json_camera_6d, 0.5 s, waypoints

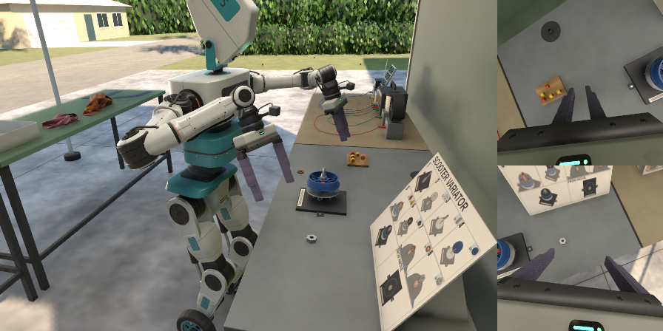R 71 60 951, 35 93 10, -67 32 -67, 126. L 388 -117 1389, 36 89 29, -54 45 -71, 28. Base. Camera 625, -3 -92 -40
{"right": {"position": [0.071, 0.060, 0.951], "rotation": [0.655, -0.164, -0.737, -0.672, 0.321, -0.668], "gripper": 0.126}, "left": {"position": [0.388, -0.117, 1.389], "rotation": [0.763, -0.096, -0.640, -0.539, 0.453, -0.710], "gripper": 0.028}, "base": [0.000, 0.000, 0.000]}

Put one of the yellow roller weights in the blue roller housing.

{"right": {"position": [0.071, 0.059, 0.951], "rotation": [0.655, -0.165, -0.737, -0.672, 0.319, -0.668], "gripper": 0.126}, "left": {"position": [0.433, -0.128, 1.474], "rotation": [0.859, -0.306, -0.411, -0.273, 0.405, -0.872], "gripper": 0.028}, "base": [0.000, 0.000, 0.000]}
